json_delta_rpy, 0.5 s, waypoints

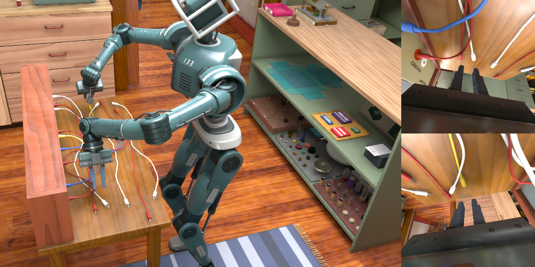R 450 -350 943, 5 -57 -82, 100 7 0, 18. L 501 263 945, 1 57 -82, -100 2 0, 21. Base. Camera 618 1392 1979, -32 -75 -58, -94 35 7

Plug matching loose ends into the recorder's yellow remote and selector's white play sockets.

{"right": {"position": {"x": -5.3, "y": -1.9, "z": -3.3}, "rotation": {"roll": 0.0, "pitch": 0.0, "yaw": -2.9}}, "left": {"position": {"x": -3.2, "y": 13.3, "z": -4.0}, "rotation": {"roll": 0.4, "pitch": 0.3, "yaw": 3.6}}, "base": {"forward": 0.2, "left": 0.0, "turn_left": 0.0}}
